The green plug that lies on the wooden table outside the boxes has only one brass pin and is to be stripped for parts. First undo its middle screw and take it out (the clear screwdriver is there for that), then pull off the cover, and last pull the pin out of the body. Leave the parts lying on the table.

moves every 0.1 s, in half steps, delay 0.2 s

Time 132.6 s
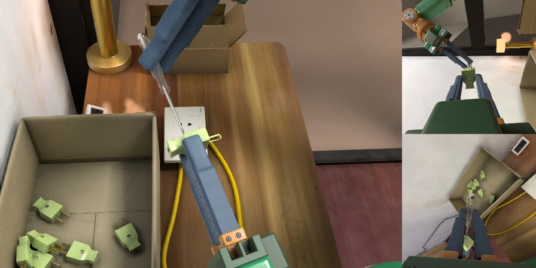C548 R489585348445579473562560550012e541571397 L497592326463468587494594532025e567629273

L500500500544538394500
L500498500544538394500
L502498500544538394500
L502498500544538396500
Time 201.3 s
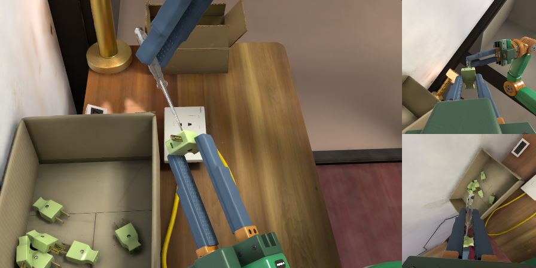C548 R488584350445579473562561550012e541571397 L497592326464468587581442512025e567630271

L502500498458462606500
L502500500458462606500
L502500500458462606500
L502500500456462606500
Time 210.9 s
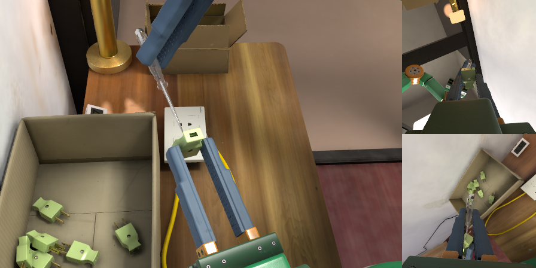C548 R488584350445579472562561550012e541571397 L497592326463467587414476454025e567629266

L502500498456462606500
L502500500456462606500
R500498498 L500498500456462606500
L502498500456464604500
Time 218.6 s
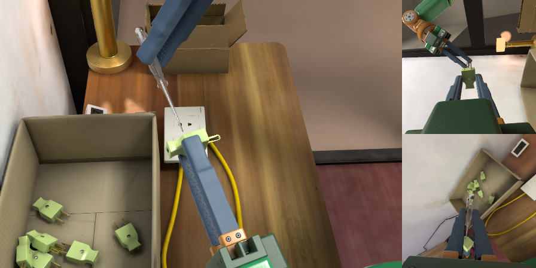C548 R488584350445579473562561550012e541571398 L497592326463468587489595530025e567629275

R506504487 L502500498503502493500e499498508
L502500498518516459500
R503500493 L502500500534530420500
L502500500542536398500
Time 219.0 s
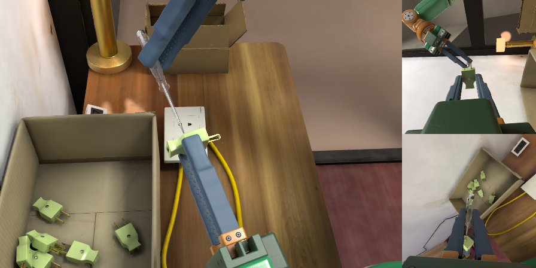C548 R489584349445579473562561550012e541571398 L497592326463468587490595531025e567629275

L502498500544538394500
L502498502542538396500
L502498502542538396500
L502500502544538394500
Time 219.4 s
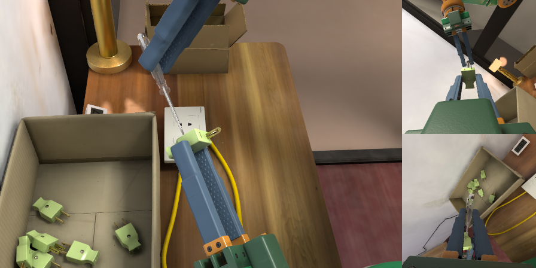C548 R489584348445579473562561550012e541571397 L497592326463467587558565549025e567629275

R501498496 L500500500544538394500
L500500500544540394500
L502498500544538396500
R502500498 L502498502544538394500
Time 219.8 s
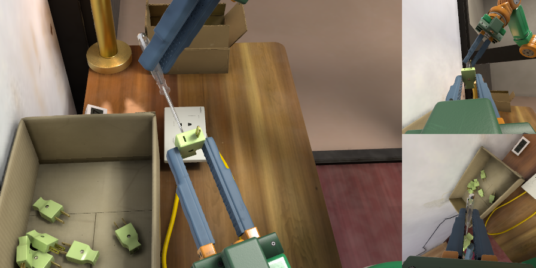C548 R489584348445579473562561550012e541571397 L497592326463468587593488535025e567629273

L500498502542538396500
L500500502542538396500e496500499
L502500500544538396500
R502500498 L502498500544538396500
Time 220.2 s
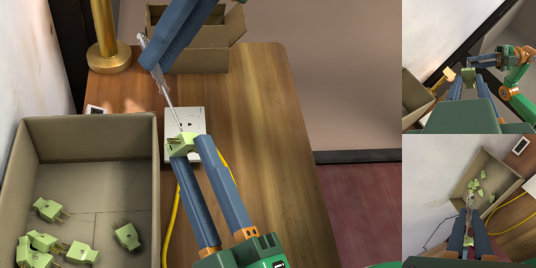C548 R489584348445579473562561550012e541571397 L497592326463467587559420495025e567629271

L502498502541536402500
R500500502 L500498502524522437500
R499498506 L500500500508508476500
R497496509 L502500500
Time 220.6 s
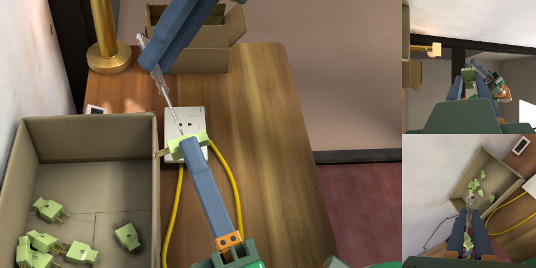C548 R488584348445579473562561550012e541571397 L497592326463467587484410459025e567630270

R499496506
L502498500500500502500
hold
hold
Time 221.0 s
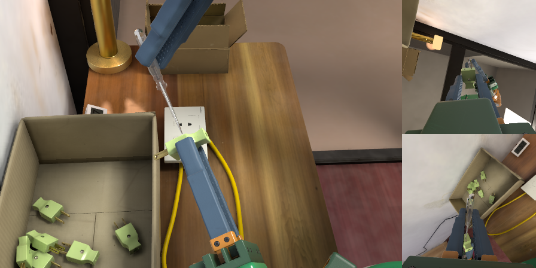C548 R488584350445579472562561550012e541571398 L497592326463468587473414457025e567630270

L502500498
R500498502
R498496511
R494492523 L502500500500500502500
R497496545497508496500 L504502499497500509500
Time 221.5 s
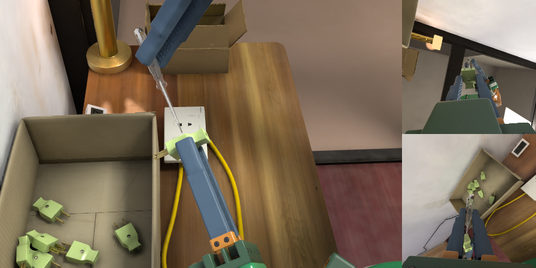C548 R488584350445579472562561550012e541571398 L497592326463468587473414457025e567630270

R509506565494516491500 L508504497491498522500
R533526576491526483500 L515506495482496541500
R555544576488534478500 L521510495473494561500
R565554575488538474500 L525512492467494574500
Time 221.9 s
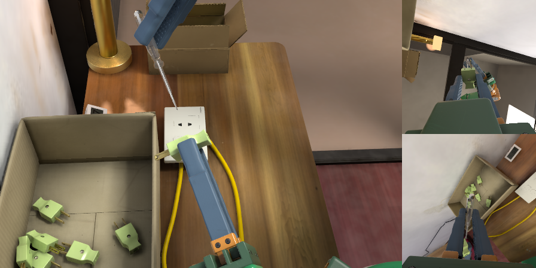C548 R488584361447580473568559543012e547573404 L498593326466467588484409461025e567629269

R567556574487538472500 L529516491467494582500
R567554574487538472500 L535522488465498583500
R567554576488540474500 L539526488465506571500
R569554574488540474500 L544526487480524513500
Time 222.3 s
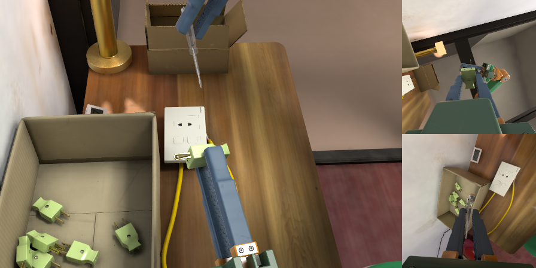C548 R500594375454586478584551519012e559576412 L503595325476473593531407480025e565629267

R569556576487538472500 L546524484497540456500
R567556574487538472500 L540520485505542430500
R567554574488540474500e565488500 L533516489505536432500
R569554576490540473500e560494496 L525510492504526449500
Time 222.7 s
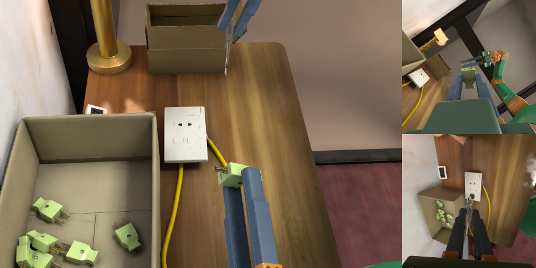C548 R514606391464591479593534489012e578575417 L512601322495483598541410487025e563627261

R569556574490538473500 L515504493501516469500
R563566567490536475500 L508502497500508486500
R556578558490532477500
R541590542495522485500
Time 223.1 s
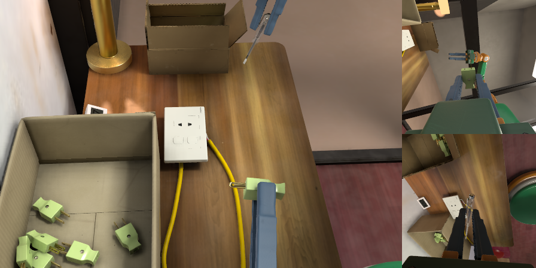C548 R528618407475594478591514460012e591573416 L517603320508479598502402479025e562626259

R527600526498512490500
R514602512501506494500
R507596505
R504578501
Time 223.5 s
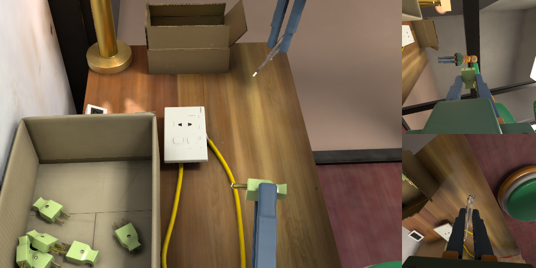C548 R536636416483595475584501445012e594573415 L517603320509479597499402479025e562625259

R504556499
R502538500502500502500
R502524500 L502500498
R502512500
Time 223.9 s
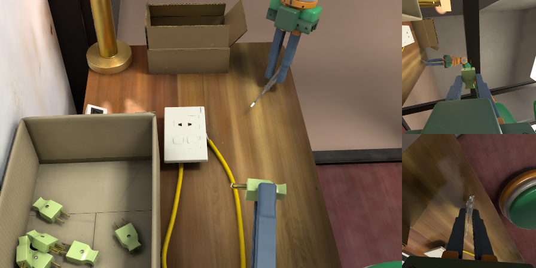C548 R536654416484595475583500444012e590575416 L517603320509479597500402479025e562625259

hold
hold
hold
hold
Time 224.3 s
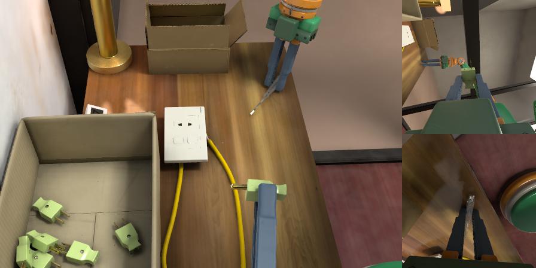C548 R536657416483596476583500444012e589575416 L517603320509479597500402479025e562625259

hold
R498498498
hold
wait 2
R502500500500500500518
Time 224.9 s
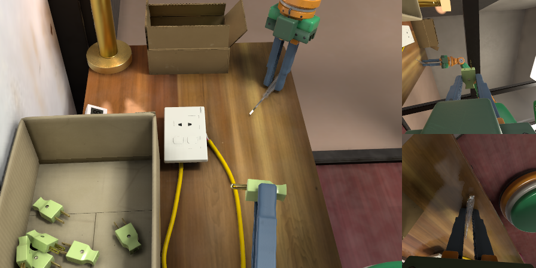C548 R536657416483596476583500444012e588575417 L517603320509479597500402479025e562625259

hold
hold
hold
hold
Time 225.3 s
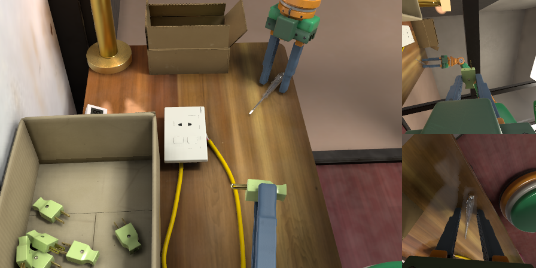C548 R536657416483596476583500444030e588575417 L517603320509479597500402479025e562625259

hold
R500492498
R500480498
R500458498
R500434498
R500412498
R499398494498500500500
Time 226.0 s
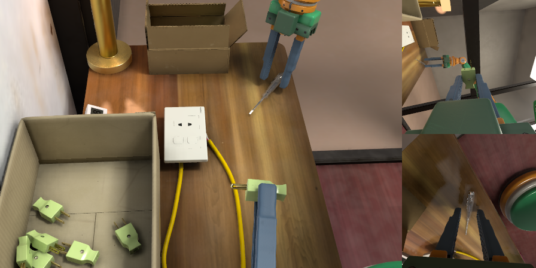C548 R536653416483596476583500444030e590574416 L517603320509479597500402479025e562625259

R495398479496502499500
R488406453491504495500e494500501
R484420428487506492500e479510505
R479440408482508491500
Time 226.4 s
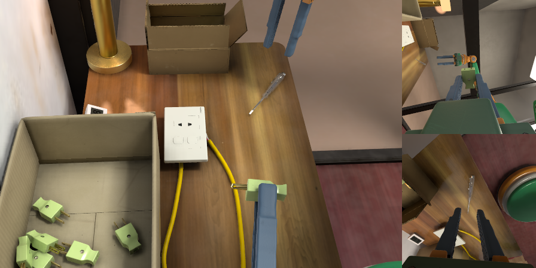C548 R536632415483596476583500444030e594571415 L517603320509479597500402479025e562625259

R477452396482508489500
R476458390480508487500
R476458388480510487500
R476458388478510487500
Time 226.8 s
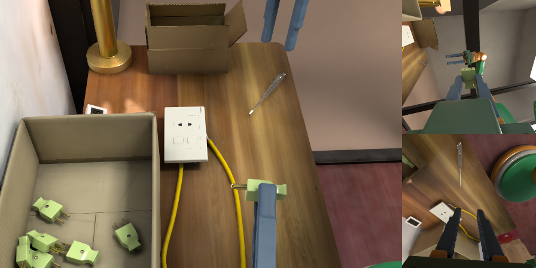C548 R532619398488594469579490439030e588573416 L517603320509479597500402479025e562625259

R478458388473512484500
R477458386466516479500
R479462394459522472500
R483470410450528466500
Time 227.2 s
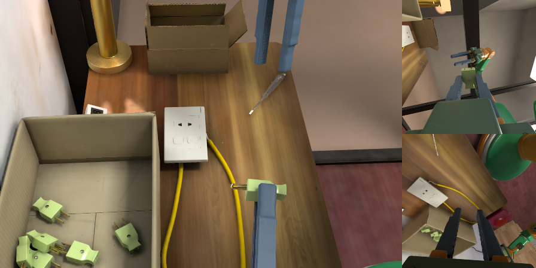C548 R526610376495590457572473436030e574576416 L517603320509479597500402479025e562625259

R488476427445532462500 L503498504
R489482445445532462500 L504496513
R488484453445532462500 L504494528
R489484457447532462500 L505490542
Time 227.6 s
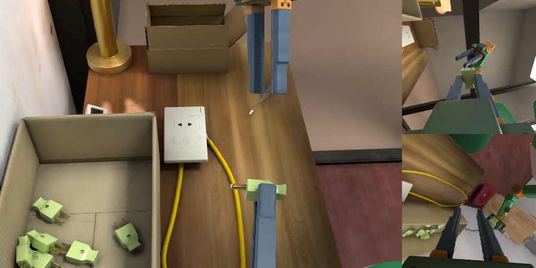C548 R523604357503572430549438439030e565579414 L517603320509479597500402479025e562626259

R489486459451530463500 L505488544
R488488463454530467500 L505492534
R490490473463524474500 L505496517
R493494485477514483500 L503498506
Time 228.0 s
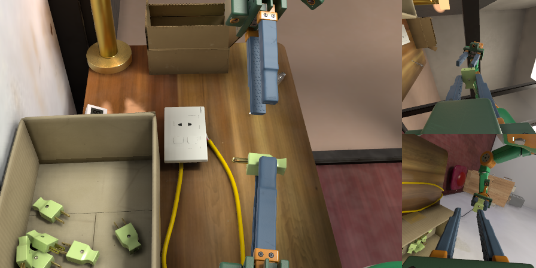C548 R520600347501540408516409461030e569581415 L518601328509480597499402479025e561626263

R496496490488508490500e506508499
R499498494493506495500e504512499 Le498502500
hold
hold
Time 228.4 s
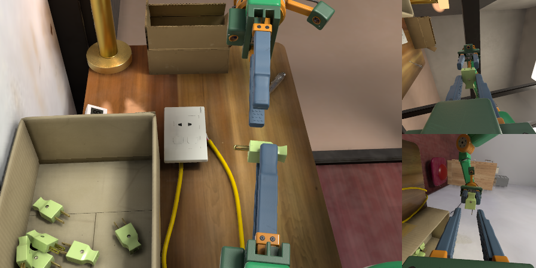C548 R519598343494521402499402479030e571582416 L518601331509480597499402480025e561627264

hold
R500500488500500500510
R500502476500498500500
R501506459
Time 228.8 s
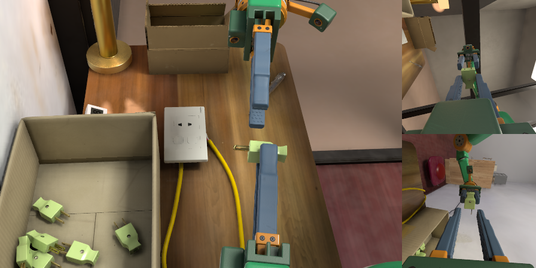C548 R519598343493520402498402480030e571583416 L518601331509479597499402479025e561627264

R500508451498498502500
R500506460
R500502474
R502500488500500500500
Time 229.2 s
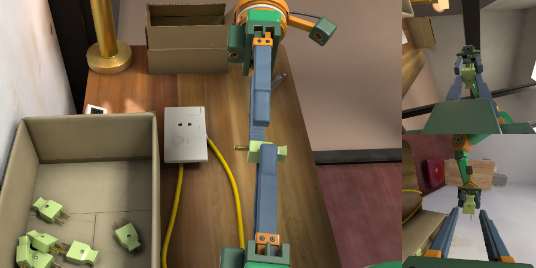C548 R518600335494520402499402480040e568586414 L518601331509480597499402479025e561627264

R503500493
R502500498
hold
hold
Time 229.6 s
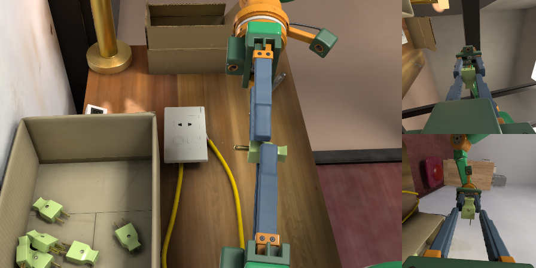C548 R518600331495519402499402481040e566588414 L518601331509480597499402479025e561627264

hold
R502502500
hold
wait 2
R502500498500500500460
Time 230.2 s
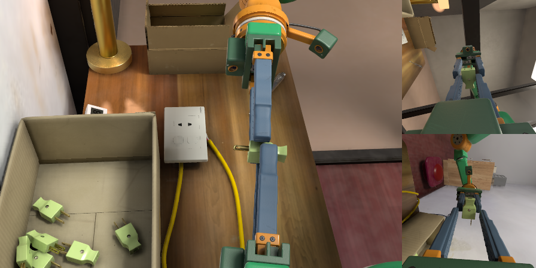C548 R518600332495519402499402481040e566588414 L518601331509480597499402479025e561627264

hold
hold
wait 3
L502500500502500500515
hold
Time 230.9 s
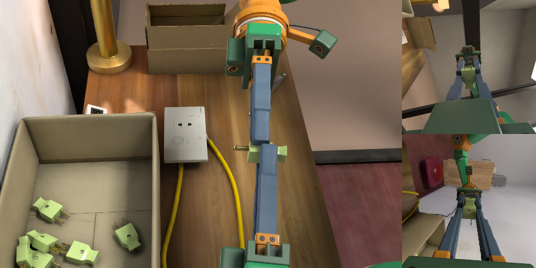C548 R518600332495519402499402481025e566588414 L518601331509480597499402479025e561627264

hold
hold
hold
hold
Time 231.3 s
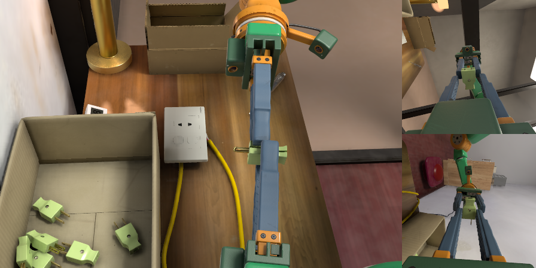C548 R518600332495519402499402481025e566588414 L518601331509479597499402479040e562627265

L501500494
L499502484
L497506470
L497508456
R502500502504502497500 L499508454
R503504506507508493500 L498506464
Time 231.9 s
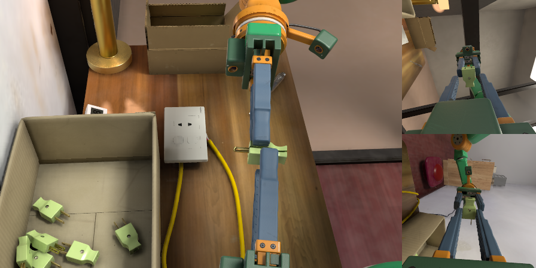C548 R518600332495519402499402481025e566588414 L518602328509479597499402479040e562627263

R502512514512516486500 L501504480
R504518522520526476500 L501502492
R505524530527536469500
R508528535531542465500
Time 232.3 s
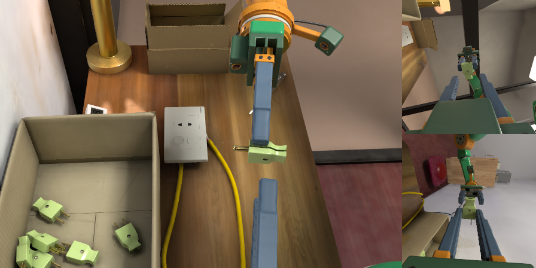C548 R518602333490525404492403476025e569585415 L517603320509479597499402479040e562626259

R510528539532544460500
R510528539534544458500
R512530539534544458500
R514532538534544458500e491486497
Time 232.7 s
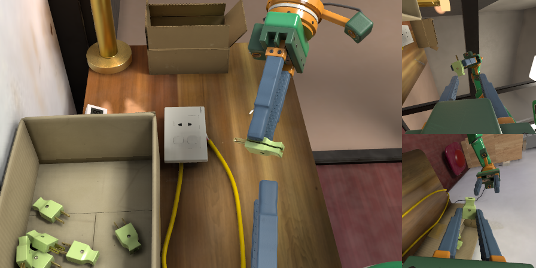C548 R519608341472550418459417463025e579573417 L517603320509479597499402478040e562626259

R516532536534542458500
R516530536530542459500
R514526538528544463500
R517528542532544462500
